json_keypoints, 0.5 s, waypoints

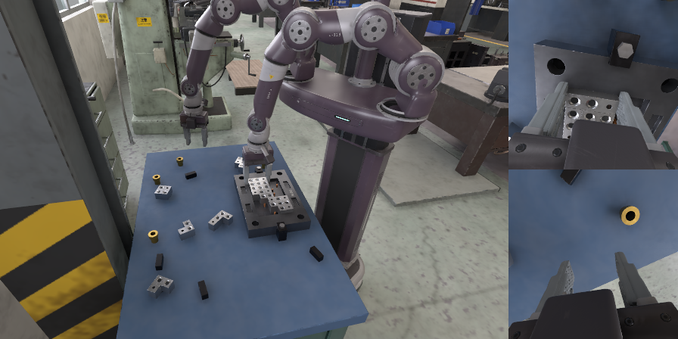R 339 -422 87, 1 0 -100, 64 -77 0, 56. L 291 -128 50, 0 0 -100, -85 52 0, 65. Base. Camera 849 441 649, -56 -59 -58, -73 68 2
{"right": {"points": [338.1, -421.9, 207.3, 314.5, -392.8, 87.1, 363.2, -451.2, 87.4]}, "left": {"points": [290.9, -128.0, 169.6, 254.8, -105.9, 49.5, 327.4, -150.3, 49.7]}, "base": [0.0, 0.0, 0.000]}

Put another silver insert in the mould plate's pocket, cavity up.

{"right": {"points": [339.0, -422.0, 207.0, 315.4, -392.9, 86.8, 364.1, -451.3, 87.2]}, "left": {"points": [291.2, -128.0, 172.3, 248.6, -101.9, 52.3, 334.1, -154.1, 52.4]}}
